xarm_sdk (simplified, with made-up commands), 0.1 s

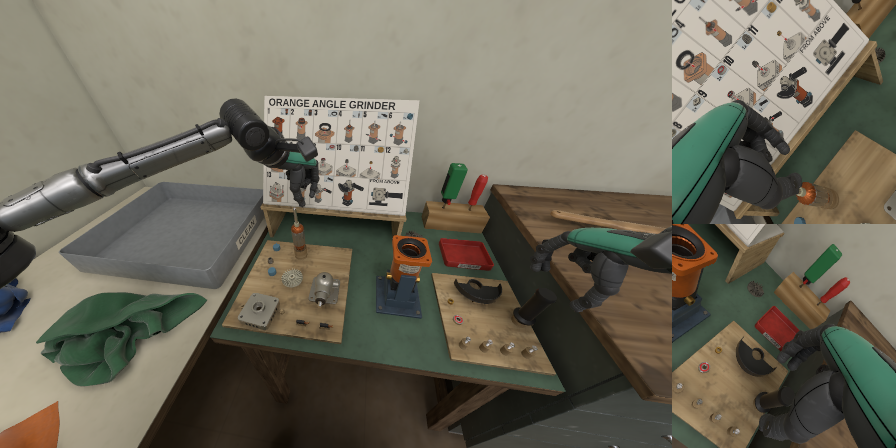R 377 -365 204, -1 0 -100, 100 4 -1, 60, tips 15 9 125, 24 84 125, 6 84 126, -10 40 66, -22 39 59. L 605 68 222, 4 -3 -100, -86 50 -5, 13, tips 15 -27 124, 15 -66 125, 6 -44 74, -10 -40 66, -21 -39 60. Base. Head 0 31. Camera 154 0 516, 77 0 -64, 0 -100 0
right.set_servo_cartesian([377.5, -365.2, 204.2, -179.7, 0.0, 92.2])
right.set_gripper_position(530)
right.move_thumb(14.9, 9.1, 124.5)
right.move_index(23.7, 83.9, 125.3)
right.move_middle(6.1, 83.9, 125.7)
right.move_ring(-9.8, 40.4, 66.1)
right.move_little(-21.7, 39.3, 59.4)
left.set_servo_cartesian([605.2, 68.4, 221.6, -177.3, -0.2, -120.1])
left.set_gripper_position(112)
left.move_thumb(14.8, -27.4, 124.3)
left.move_index(15.0, -66.5, 125.3)
left.move_middle(6.4, -43.6, 74.3)
left.move_ring(-10.1, -40.0, 66.2)
left.move_little(-21.5, -38.9, 59.8)
base.move(0.0, 0.0, 0.0)
head.move(0.0, 31.4)

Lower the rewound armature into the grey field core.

right.set_servo_cartesian([377.5, -365.3, 204.3, -179.7, 0.0, 92.2])
right.set_gripper_position(534)
right.move_thumb(15.0, 8.8, 124.5)
right.move_index(23.7, 83.8, 125.3)
right.move_middle(6.2, 84.0, 125.7)
right.move_ring(-9.8, 40.3, 65.4)
right.move_little(-21.5, 39.3, 59.5)
left.set_servo_cartesian([617.4, 91.9, 213.4, -176.9, 0.1, -118.6])
left.set_gripper_position(126)
left.move_thumb(14.4, -26.3, 124.5)
left.move_index(14.5, -67.4, 125.4)
left.move_middle(6.3, -43.7, 74.8)
left.move_ring(-10.5, -40.1, 65.7)
left.move_little(-21.2, -38.9, 60.3)
base.move(0.0, 0.2, 0.0)
